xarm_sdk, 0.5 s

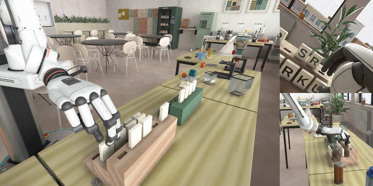R 671 -325 141, 42 -17 -89, 82 -34 46, 41, tips 21 35 176, 33 97 178, 9 98 178, -14 57 94, -31 56 85. Base. Camera 838 -606 418, -22 88 -43, 97 26 2
arm.set_servo_cartesian([671.5, -324.9, 141.3, 152.7, -0.1, 67.7])
arm.set_gripper_position(255)
arm.move_thumb(21.0, 35.3, 176.5)
arm.move_index(33.4, 97.2, 177.7)
arm.move_middle(8.5, 97.8, 178.0)
arm.move_ring(-13.9, 57.0, 93.8)
arm.move_little(-30.5, 55.6, 84.6)
base.move(0.0, 0.0, 0.0)

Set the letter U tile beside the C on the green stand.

arm.set_servo_cartesian([671.6, -324.1, 134.3, 152.7, -0.1, 67.7])
arm.set_gripper_position(200)
arm.move_thumb(21.0, 40.3, 176.5)
arm.move_index(33.4, 93.2, 177.7)
arm.move_middle(8.5, 92.8, 178.0)
arm.move_ring(-13.9, 57.9, 93.1)
arm.move_little(-29.7, 55.7, 84.2)
